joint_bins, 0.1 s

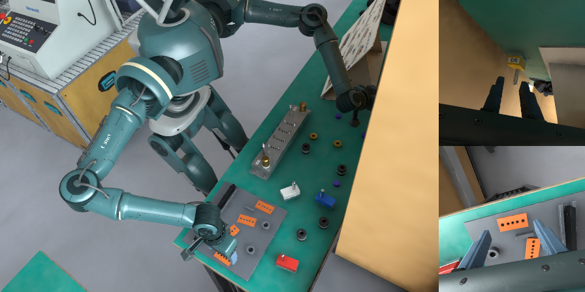R joints 52 84 -73 107 -101 71 -59, 361 -438 50, 1 0 -100, -99 12 -1, 71. L joints 81 19 -118 66 -141 92 127, 613 302 76, 39 79 -47, -90 44 0, 26. Torso joints 391. Base. Camera 670 -676 961, -43 48 -76, 86 49 -17

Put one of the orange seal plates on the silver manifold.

125 127 126 126 126 124 128 165 128 128 128 128 128 128 128 61 128 128 128 128
